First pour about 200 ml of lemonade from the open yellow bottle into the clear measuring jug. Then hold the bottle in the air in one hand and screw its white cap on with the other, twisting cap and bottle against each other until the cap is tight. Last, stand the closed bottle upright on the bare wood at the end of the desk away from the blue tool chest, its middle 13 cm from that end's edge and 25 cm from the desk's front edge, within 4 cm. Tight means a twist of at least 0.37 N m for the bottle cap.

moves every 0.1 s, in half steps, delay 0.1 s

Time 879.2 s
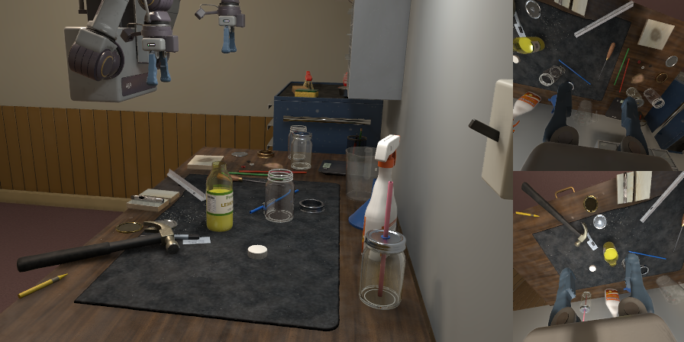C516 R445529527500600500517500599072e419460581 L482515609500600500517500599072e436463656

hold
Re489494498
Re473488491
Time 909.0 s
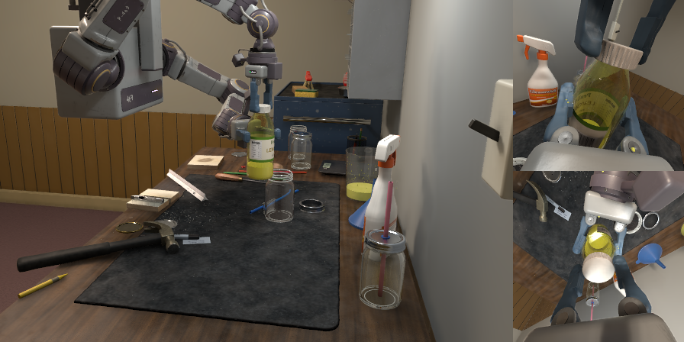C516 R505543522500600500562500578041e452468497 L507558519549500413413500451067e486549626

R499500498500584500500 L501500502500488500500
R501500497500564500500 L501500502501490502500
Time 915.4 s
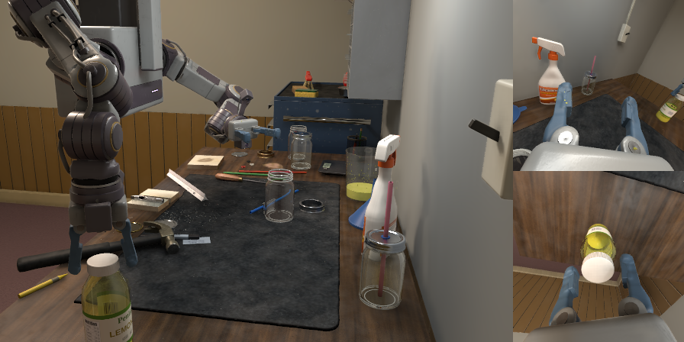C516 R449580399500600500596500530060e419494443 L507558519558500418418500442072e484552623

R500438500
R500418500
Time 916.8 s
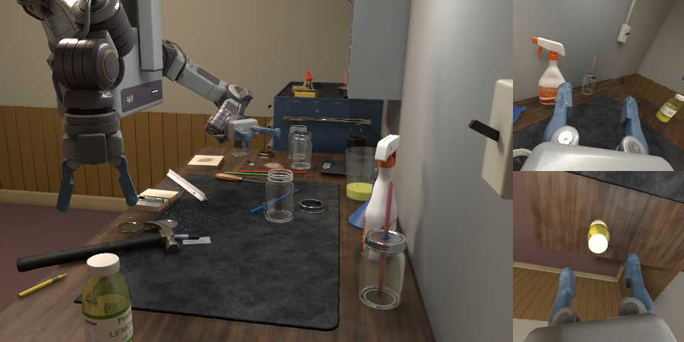C516 R449558399500600500596500530072e419483449 L507558519558500418418500442072e484553623

hold
hold
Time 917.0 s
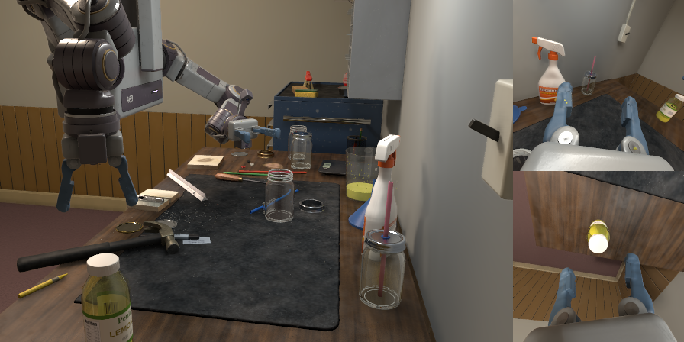C516 R449558399500600500596500530072e419483449 L507558519558500418418500442072e484553623

hold
hold
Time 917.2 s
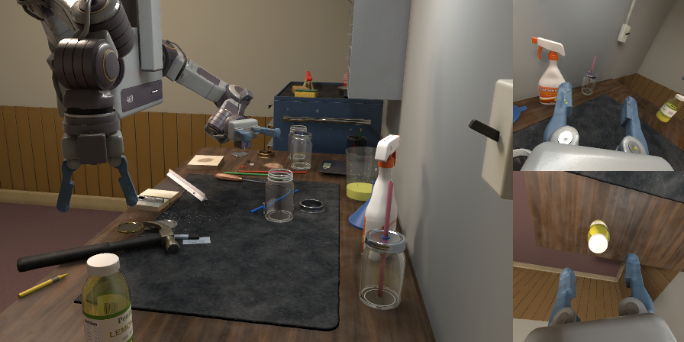C516 R449558399500600500596500530072e419483449 L507558519558500418418500442072e484553623

hold
hold
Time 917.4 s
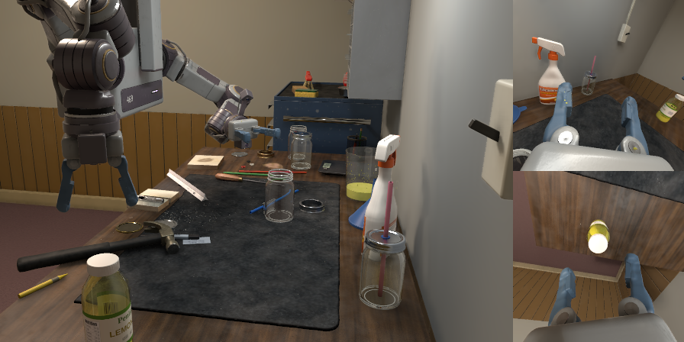C516 R449558399500600500596500530072e419483449 L507558519558500418418500442072e484553623

hold
hold
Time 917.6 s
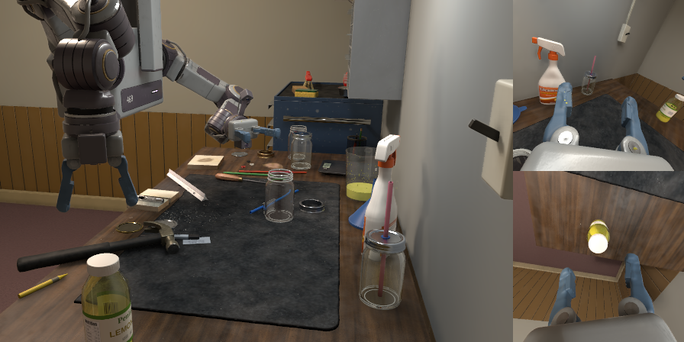C516 R449558399500600500596500530072e419483449 L507558519558500418418500442072e484553623

hold
hold
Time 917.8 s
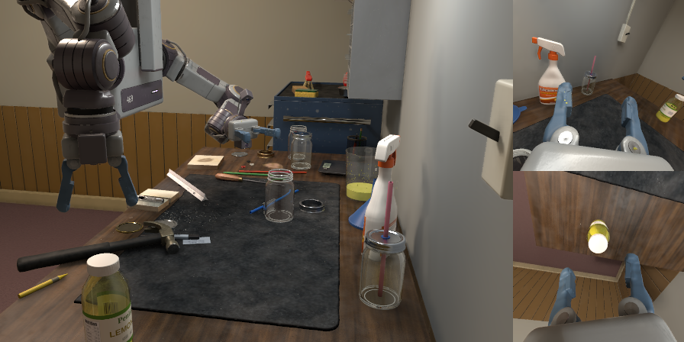C516 R449558399500600500596500530072e419483449 L507558519558500418418500442072e484553623

done
